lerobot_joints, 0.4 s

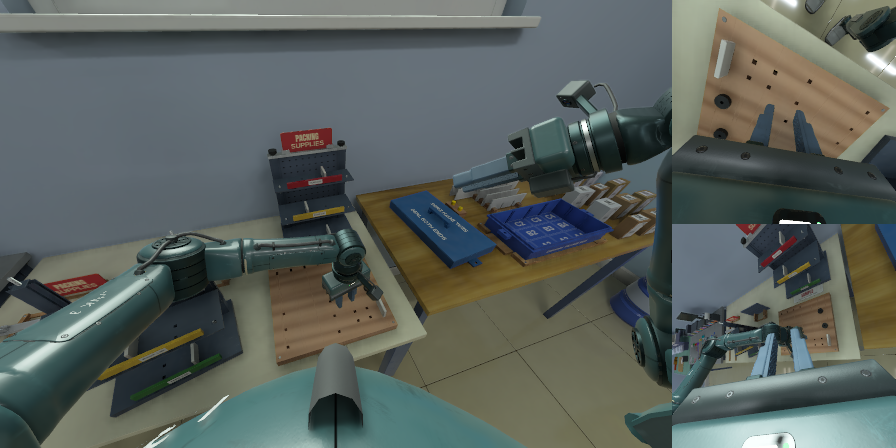R joints 41 45 0 125 86 -98 39, 426 -209 449, 46 61 -64, 35 -79 -50, 20. L joints 66 8 -93 79 67 -80 -76, 431 -25 81, 0 0 -100, -50 86 0, 28. Torso joints 495. Base. Head 0 42. Camera 113 0 641, 74 0 -67, 0 -100 0
{"right_j1.pos": 41.5, "right_j2.pos": 44.7, "right_j3.pos": -0.1, "right_j4.pos": 125.3, "right_j5.pos": 86.3, "right_j6.pos": -98.0, "right_j7.pos": 39.4, "right_grip.pos": 18, "left_j1.pos": 65.5, "left_j2.pos": 7.7, "left_j3.pos": -93.2, "left_j4.pos": 78.7, "left_j5.pos": 67.3, "left_j6.pos": -79.6, "left_j7.pos": -76.1, "left_grip.pos": 26, "t1.pos": 494.6, "forward.pos": 0.0, "left.pos": 0.0, "turn_left.pos": 0.0, "pan.pos": -0.1, "tilt.pos": 42.0}

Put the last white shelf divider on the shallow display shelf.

{"right_j1.pos": 41.5, "right_j2.pos": 44.7, "right_j3.pos": -0.2, "right_j4.pos": 125.4, "right_j5.pos": 86.3, "right_j6.pos": -98.0, "right_j7.pos": 39.4, "right_grip.pos": 18, "left_j1.pos": 65.5, "left_j2.pos": 7.8, "left_j3.pos": -93.2, "left_j4.pos": 78.8, "left_j5.pos": 67.2, "left_j6.pos": -79.6, "left_j7.pos": -76.0, "left_grip.pos": 26, "t1.pos": 494.6, "forward.pos": 25.4, "left.pos": -6.0, "turn_left.pos": -10.9, "pan.pos": -0.1, "tilt.pos": 42.0}
